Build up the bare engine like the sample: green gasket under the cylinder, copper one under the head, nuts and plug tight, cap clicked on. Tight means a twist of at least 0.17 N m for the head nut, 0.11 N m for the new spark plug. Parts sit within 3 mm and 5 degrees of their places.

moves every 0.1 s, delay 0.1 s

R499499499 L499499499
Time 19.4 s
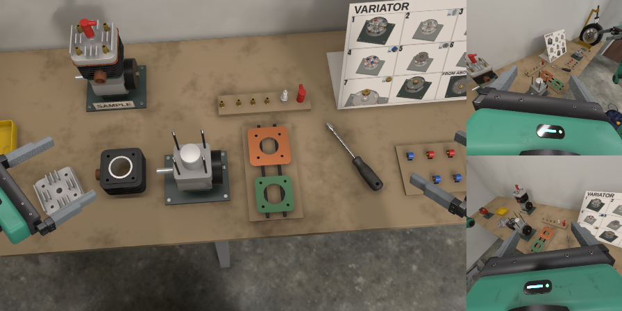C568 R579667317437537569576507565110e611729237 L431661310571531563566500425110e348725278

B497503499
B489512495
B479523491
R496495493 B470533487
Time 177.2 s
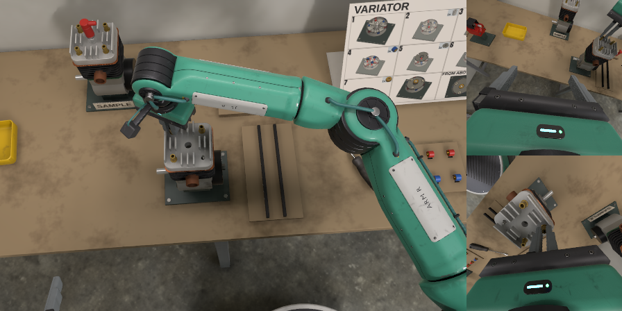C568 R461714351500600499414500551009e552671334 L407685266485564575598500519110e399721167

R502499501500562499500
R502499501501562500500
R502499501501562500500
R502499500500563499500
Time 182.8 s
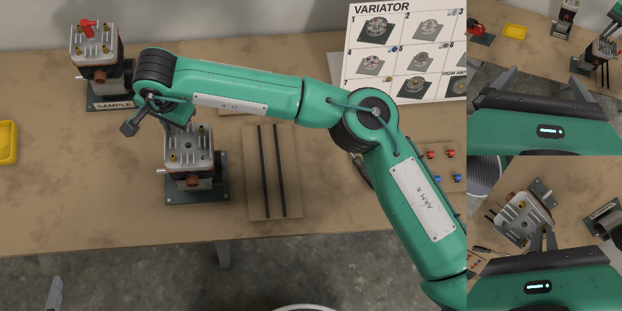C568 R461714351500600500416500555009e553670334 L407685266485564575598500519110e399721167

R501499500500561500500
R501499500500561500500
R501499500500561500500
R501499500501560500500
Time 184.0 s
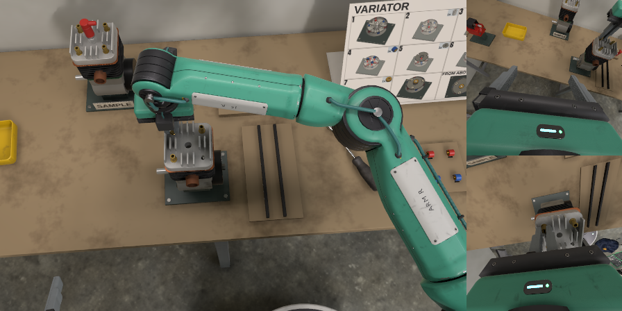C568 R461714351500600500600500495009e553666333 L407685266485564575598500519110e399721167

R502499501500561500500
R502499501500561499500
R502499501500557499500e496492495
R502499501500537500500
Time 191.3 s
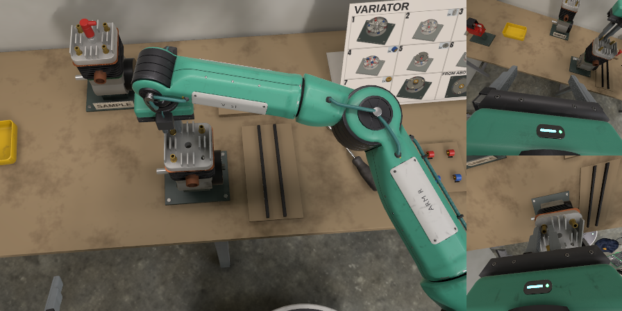C568 R461714351500600500599500516017e553667333 L407685266485564575598500519110e399721167

R501499500500439500500
R501499500500440500500
R502500500500439501500
R502499499500439501500e498502500
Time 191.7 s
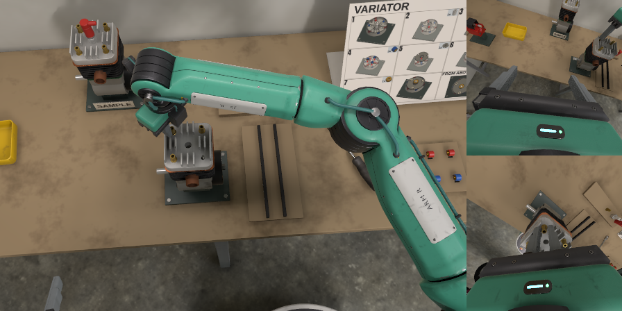C568 R461714351500600500560500580017e552668333 L407685266485564575598500519110e399721167

R502499499500440500500
R502499499500439500500
R502500500500438500500
R502499500500439501500
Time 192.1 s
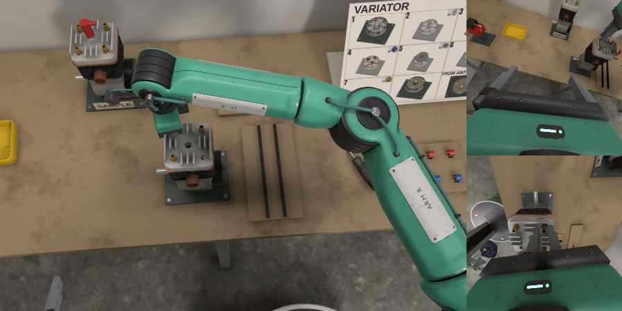C568 R461714351500600500466500594017e552669333 L407685266485564575598500519110e399721167

R502498500500440501500
R502499499500439500500
R501499499500439500500
R501499499500440500500
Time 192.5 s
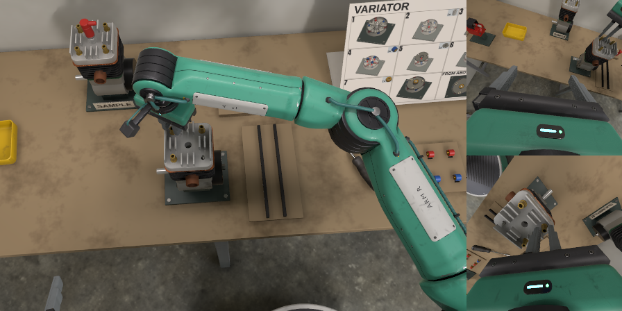C568 R461714351500600500406500535017e553671334 L407685266485564575598500519110e399721167

R502499500500439500500
R502499500500439500500
R502499500500440500500
R501499500500443500483
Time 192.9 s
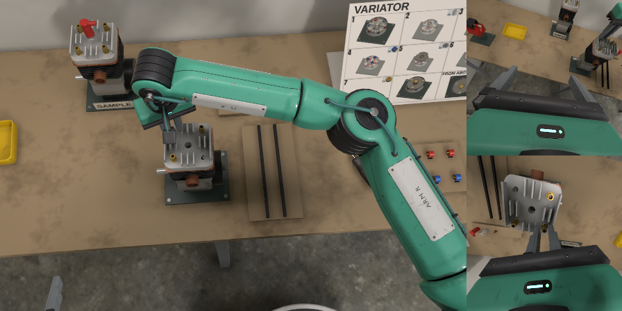C568 R461714351500600500413500450017e552672334 L407685266485564575598500519110e399721167

R501499499500464500500
R502499500500491500500
R502499500500522500500
R502499500500546500500
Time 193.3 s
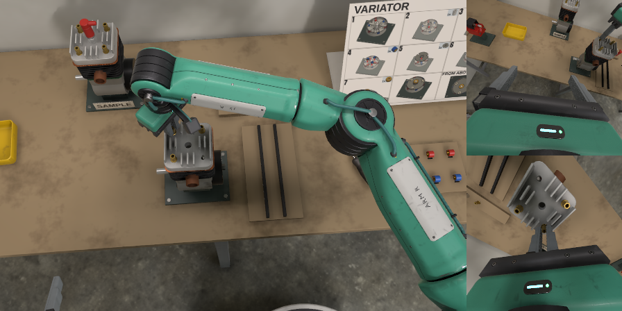C568 R461714351501600500437500422010e552673334 L407685266485564575598500519110e399721167

R502499500500558500500
R502499500500561500500
R502499500500561500500e499494498
R502499500501560500500
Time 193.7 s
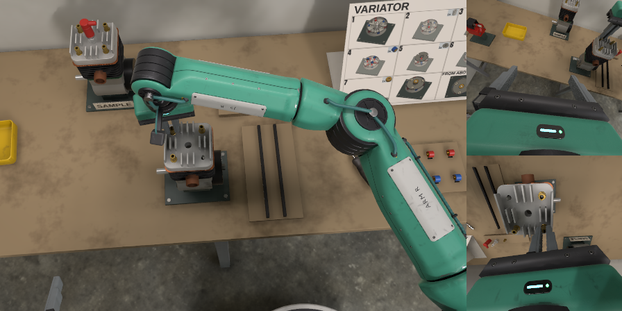C568 R461714351500600499400500492009e552672334 L407685266485564575598500519110e399721167

R502499500501561500500
R502499500500561500500
R502499500500561500500
R502499500500561500500
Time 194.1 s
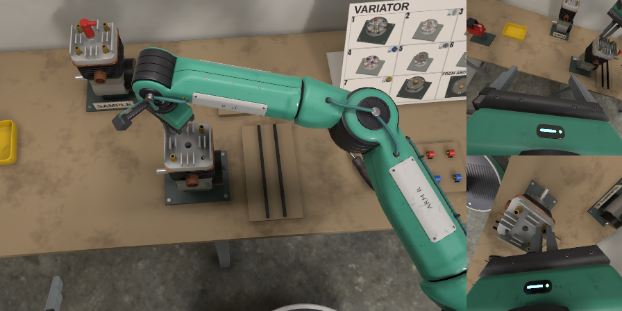C568 R461714351500600500430500571009e553670334 L407685266485564575598500519110e399721167

R501499500500561500500
R501499500500561499500
R501499500500560499500
R501499500500561500500
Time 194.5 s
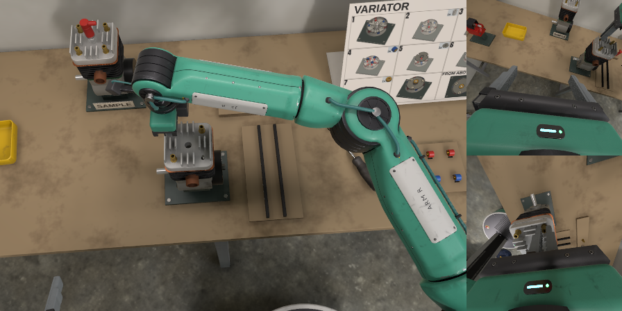C568 R461714351500600500510500600009e553669333 L407685266485564575598500519110e399721167

R501499500501561500500
R502499500501560500500
R502499500500561500500
R502499500500561500500
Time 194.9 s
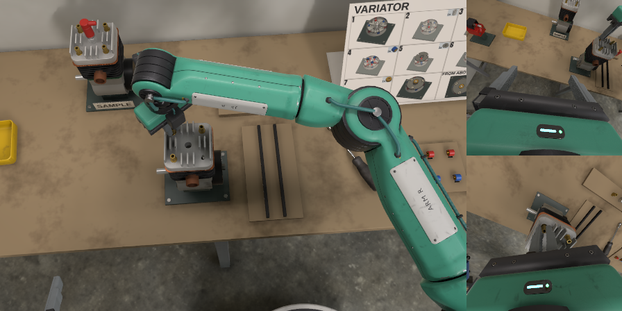C568 R461714351500600500582500557009e553667333 L407685266485564575598500519110e399721167

R502499500500561500500
R501499500500560500500
R501499500500561499500
R502499500500562499500
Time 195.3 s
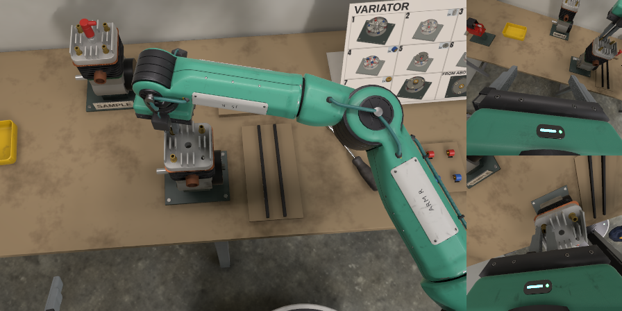C568 R461714351500600500599500485009e553666333 L407685266485564575598500519110e399721167

R502499500500561499500
R502499500500557500500
R502499500500536500500
R502499500500514500500
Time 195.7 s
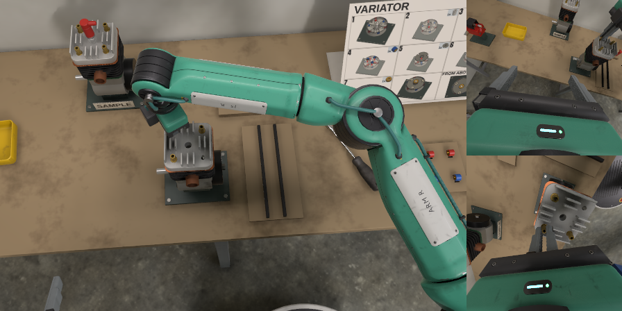C568 R461715351500600500546500411009e553664332 L407685266485564575598500519110e399721167

hold
hold
R502499500500500500514
R502499500500497500508
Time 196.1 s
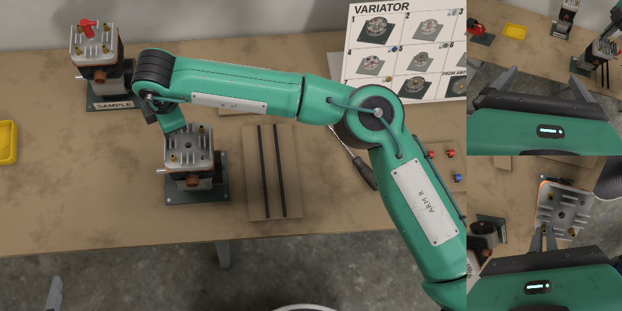C568 R461715351500600500541500409009e553664332 L407685266485564575598500519110e399721167

R502499500500476500500
R501499499500453500500
R501499499501441500500
R501499499501439500500
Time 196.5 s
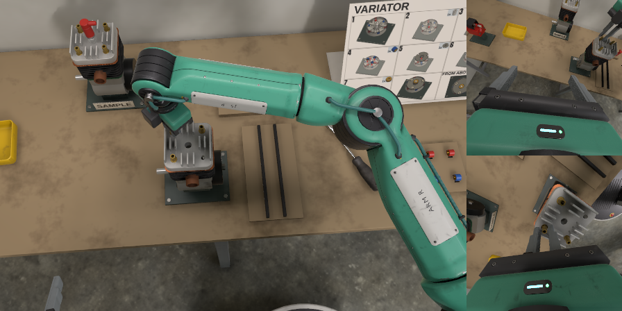C568 R461715351500600500576500435017e553665332 L407685266485564575598500519110e399721167

R502499500500440500500
R502499500500439500500
R502499500500439501500
R502499499500439501500e498504501
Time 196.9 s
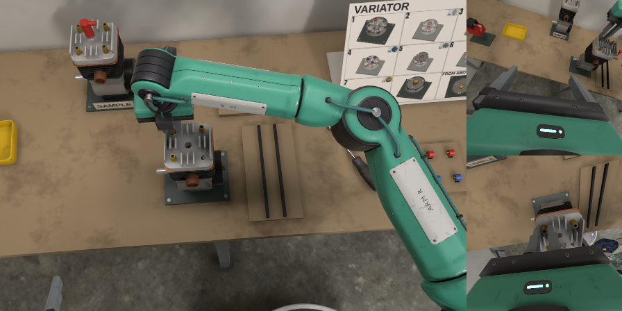C568 R461714351500600501599499516017e552667333 L407685266485564575598500519110e399721167

R502499499500438500500
R501499499500439500500
R501500500500440500500
R501499500500440501500
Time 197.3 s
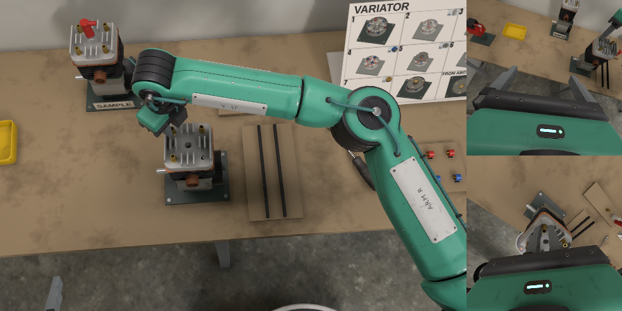C568 R461714351500600500550500586017e553668333 L407685266485564575598500519110e399721167

R502499499500440501500
R502499500500438500500
R502499500500439500500
R501499499500439500500
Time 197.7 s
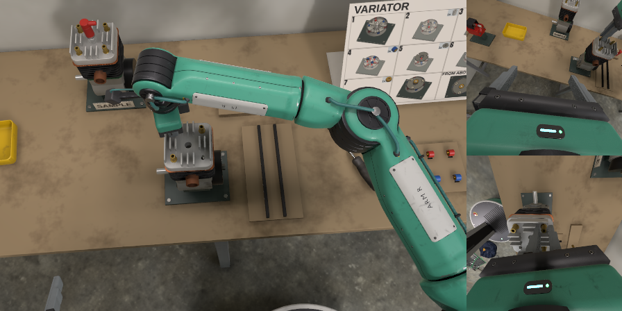C568 R461714351500600500466500594017e553670334 L407685266485564575598500519110e399721167

R502499499500439500500
R502499499500440500500
R502499500500440500500
R502499500500439500500
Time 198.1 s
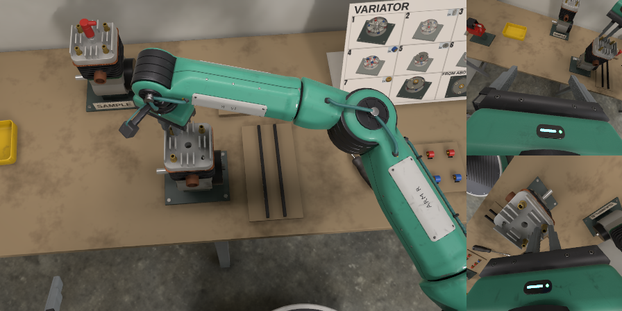C568 R461714351500600500406500535017e552671334 L407685266485564575598500519110e399721167

R501499500499438500500
R501499499499439500500
R502499499500440501500
R502499499500443501483
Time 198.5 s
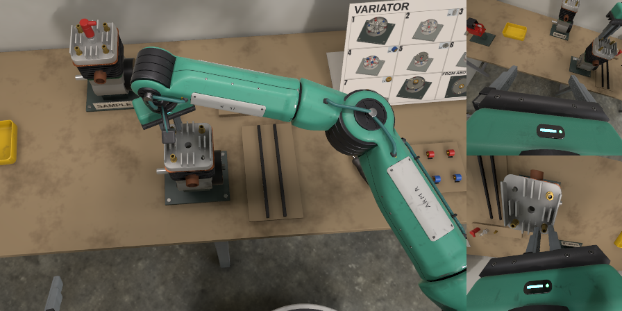C568 R461714351501600500413500451017e552673334 L407685266485564575598500519110e399721167

R502499500500463500500
R502499500500490500500
R502499500500522500500
R502499500500546500500e498496498
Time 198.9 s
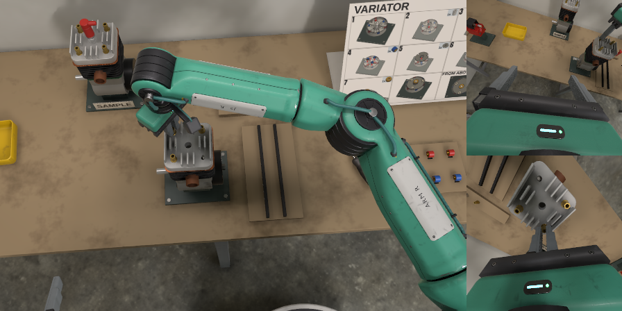C568 R461714351500600500438500422009e552673334 L407685266485564575598500519110e399721167

R502499500500558500500
R502499500500561499500
R502499500500562499500
R502499500500561500500
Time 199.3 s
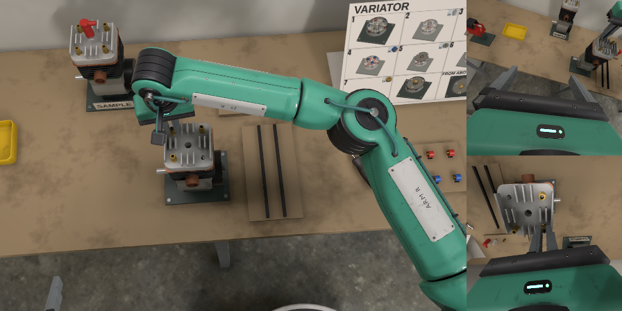C568 R461714351501600499400500492009e552672334 L407685266485564575598500519110e399721167

R502499500501561500500
R502499500501561500500
R502499500500561500500
R502499500500561500500
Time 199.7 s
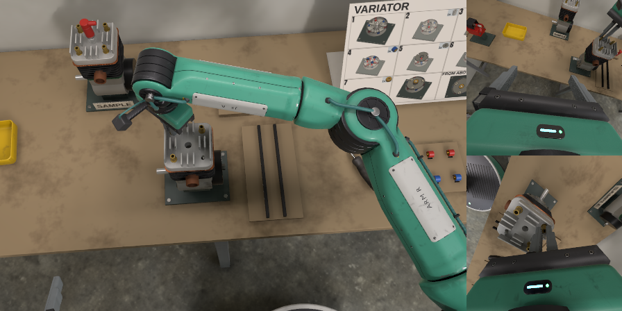C568 R461714351500600500430500572009e552671334 L407685266485564575598500519110e399721167

R502499500500560499500
R502499500500560499500
R501499500500561500500
R501499500500561500500
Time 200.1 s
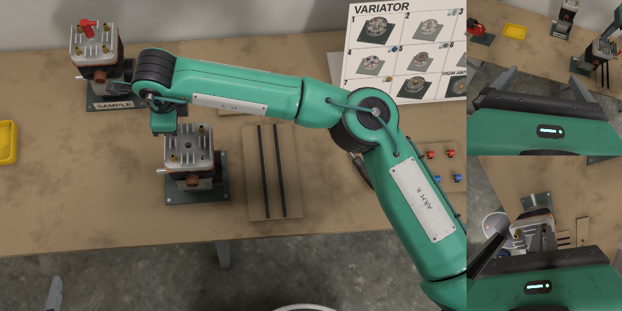C568 R461714351500600500509500600009e553670333 L407685266485564575598500519110e399721167

R502499500500562500500
R502499500500562500500
R502499500500560500500e497495498
R502499500500560499500
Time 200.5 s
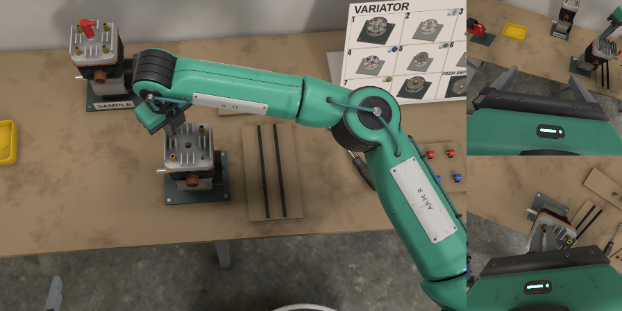C568 R461714351500600500583500556009e553668333 L407685266485564575598500519110e399721167

R502499500500561499500
R502499500500561499500
R502499500500560500500
R502499500500561500500
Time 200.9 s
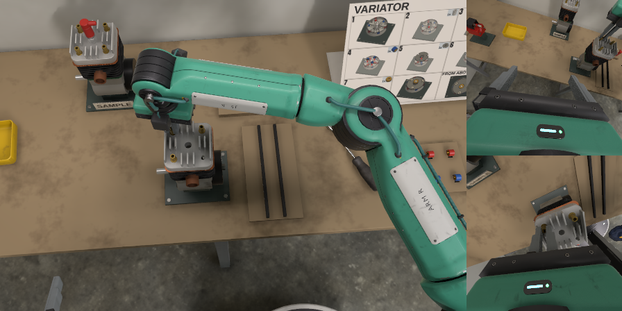C568 R461715351500600500596500474009e553666333 L407685266485564575598500519110e399721167

R502499500500561499500
R502499500500557499500
R502499500500537499500
R502499500500515500500
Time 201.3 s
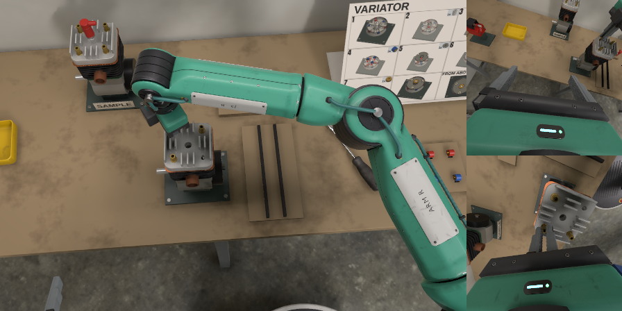C568 R461715351500600500546500411009e553664332 L407685266485564575598500519110e399721167

hold
hold
R502499500500500500515
R502499500500496500508
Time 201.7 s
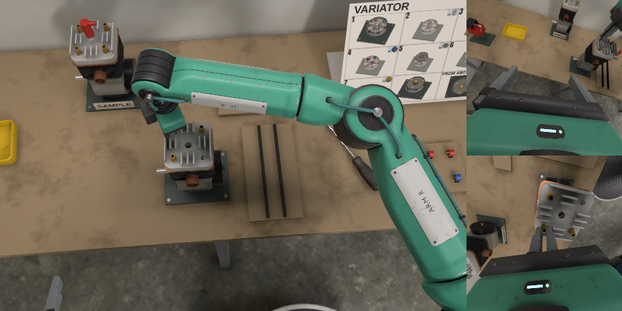C568 R461715351500600500541500409011e553664332 L407685266485564575598500519110e399721167

R501499500500476500500
R501499499500453500500
R501499499500441501500
R502499499500439501500
